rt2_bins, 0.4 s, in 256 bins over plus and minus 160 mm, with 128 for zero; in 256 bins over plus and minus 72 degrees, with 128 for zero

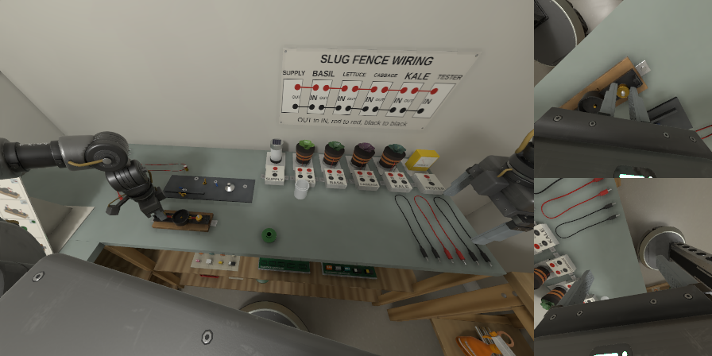R 428 -355 271, 0 0 -100, -100 -7 0, 110. L 352 470 47, 1 1 -100, 63 78 1, 21. Base. Camera 126 19 615, 64 16 -75, 24 -97 0

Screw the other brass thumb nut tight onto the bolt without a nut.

0 128 128 128 128 128 128 0 129 128 128 128 128 106 255 128 128 128
